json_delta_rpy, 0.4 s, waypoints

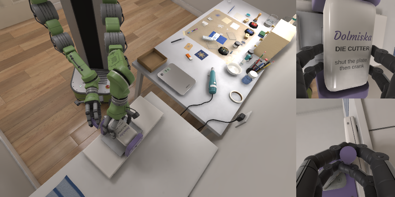R 738 166 48, 98 19 -8, -10 11 -99, 0, tips 21 -1 144, 18 8 147, -18 -6 140, -18 -14 148. L 782 278 109, 38 -5 -92, 73 -60 34, 72, tips 18 45 145, 18 -43 146, -18 -47 146, -18 40 145. Camera 1012 312 771, -50 14 -86, 4 99 14

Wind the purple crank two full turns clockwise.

{"right": {"position": {"x": -32.0, "y": 28.0, "z": -17.4}, "rotation": {"roll": 10.4, "pitch": 14.4, "yaw": 1.2}, "thumb": {"thumb_x": -2.6, "thumb_y": 21.7, "thumb_z": -14.6}, "index": {"index_x": 0.0, "index_y": -38.2, "index_z": -28.6}, "middle": {"middle_x": 0.0, "middle_y": -23.0, "middle_z": -18.0}, "ring": {"ring_x": 0.0, "ring_y": 46.1, "ring_z": -31.1}}, "left": {"position": {"x": 0.9, "y": -1.2, "z": -13.8}, "rotation": {"roll": -2.0, "pitch": 0.1, "yaw": 2.9}, "grip": 0.45, "thumb": {"thumb_x": -0.1, "thumb_y": -26.2, "thumb_z": -3.0}, "index": {"index_x": 0.0, "index_y": 41.6, "index_z": -11.0}, "middle": {"middle_x": 0.0, "middle_y": 43.8, "middle_z": -10.0}, "ring": {"ring_x": 0.0, "ring_y": -38.7, "ring_z": -10.1}}}
